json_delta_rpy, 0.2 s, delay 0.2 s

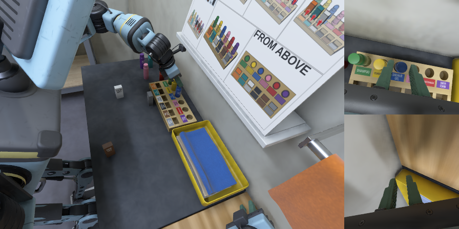R 656 -386 865, 62 49 -61, -71 0 -71, 20. L 641 160 919, 49 -1 -87, -1 -100 1, 32. Base. Camera 348 -407 1440, 29 58 -77, 93 -35 9

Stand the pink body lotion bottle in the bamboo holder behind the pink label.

{"left": {"position": {"x": -12.7, "y": 24.4, "z": 4.1}}}
